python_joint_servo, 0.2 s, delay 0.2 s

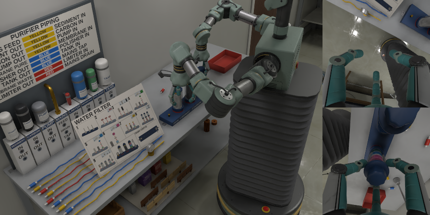R joints 100 20 -101 109 -112 96 -93, 433 -38 972, 0 0 -100, 88 -48 0, 51, tips 0 -33 146, 29 17 146, -29 17 146. L joints 131 79 -104 115 -127 141 -67, 346 434 1121, 1 0 -100, 64 -77 1, 69, tips 0 43 147, 37 -21 147, -37 -21 147. Torso joints 374. Base. Camera -178 1556 2017, 39 -69 -60, -89 -45 -6
right.servo_j([1.748, 0.344, -1.759, 1.904, -1.960, 1.674, -1.619])
right.gripper.move(0.051)
right.move_thumb(0.000, -0.033, 0.146)
right.move_index(0.029, 0.017, 0.146)
right.move_middle(-0.029, 0.017, 0.146)
left.servo_j([2.283, 1.381, -1.821, 2.008, -2.212, 2.461, -1.163])
left.gripper.move(0.069)
left.move_thumb(0.000, 0.043, 0.147)
left.move_index(0.037, -0.021, 0.147)
left.move_middle(-0.037, -0.021, 0.147)
torso.move(0.374)
base.move(0.000, 0.000, 0.000)

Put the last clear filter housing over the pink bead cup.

right.servo_j([1.664, 0.357, -1.652, 1.908, -2.073, 1.808, -0.666])
right.gripper.move(0.037)
right.move_thumb(0.000, -0.014, 0.139)
right.move_index(0.004, 0.004, 0.134)
right.move_middle(-0.004, 0.003, 0.135)
left.servo_j([2.283, 1.380, -1.820, 2.009, -2.212, 2.462, -1.162])
left.gripper.move(0.070)
left.move_index(0.037, -0.022, 0.147)
left.move_middle(-0.037, -0.022, 0.147)
